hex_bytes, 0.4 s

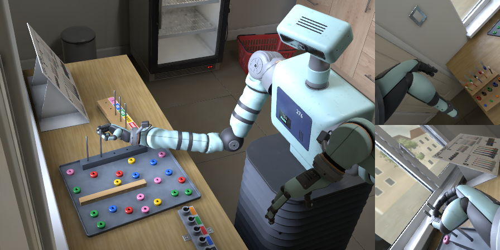R -250 1005 1197, -72 -14 -68, -69 0 73, 0, tips 15 31 89, 16 43 90, 5 37 59. L 259 711 631, 0 100 0, 92 0 39, 81, tips 13 10 103, 18 -89 104, 3 -90 105. Base. Camera 1137, 4 62 79, 100 -6 0

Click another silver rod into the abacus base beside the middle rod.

B3896974F88A810808FF58008008008008008008008007ED7FC801801800800800000800800800800800800800800800800800800
